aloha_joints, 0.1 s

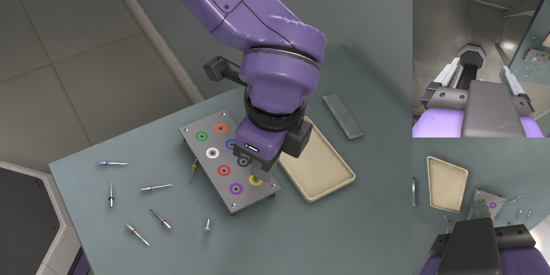R joints 119 0 -48 85 69 -68 17, 491 -513 909, 0 0 -100, -87 -50 0, 1. L joints 140 -14 46 55 14 -105 79, 504 -81 1157, 0 0 -100, 0 -100 0, 94. Torso joints 741. Camera 247 -810 1499, 27 52 -81, 88 -47 0
[2.446, -0.252, 0.804, 0.960, 0.246, -1.839, 1.379, 1.00, 2.084, -0.007, -0.842, 1.490, 1.205, -1.183, 0.295, 0.01, 0.741]

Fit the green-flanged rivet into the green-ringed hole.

[2.448, -0.250, 0.804, 0.965, 0.244, -1.834, 1.377, 1.00, 2.148, -0.082, -0.856, 1.572, 1.216, -1.212, 0.356, 0.00, 0.742]
